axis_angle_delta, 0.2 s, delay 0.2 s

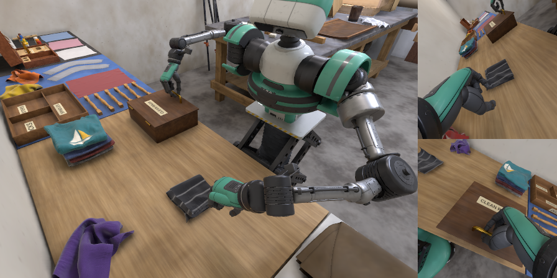R 264 -398 120, -14 28 -95, 99 -2 -16, 0, tips 16 37 123, 17 55 123, 6 44 71, -10 40 63, -21 39 57. L 518 182 114, 0 -14 -99, -7 99 -14, 21, tips 15 -22 125, 15 -71 126, 6 -44 74, -10 -40 66, -21 -39 59. Base. Camera 798 430 641, -52 -58 -63, -75 66 0

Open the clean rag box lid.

right position: 0.1 0.0 0.0; rotation: -0.28 -0.95 -0.12 0.1; thumb: 0.5 3.8 -2.2; index: 0.7 -3.2 -1.9; middle: 0.0 0.0 -0.5; ring: 0.0 0.0 -0.5; little: 0.1 0.1 -0.3
left position: 0.0 0.0 0.0; gripper: 2.0; thumb: 0.0 0.0 0.0; index: 0.0 0.0 0.0; middle: 0.0 0.0 0.0; little: 0.0 0.0 0.0
base: 0.0 0.0 0.0
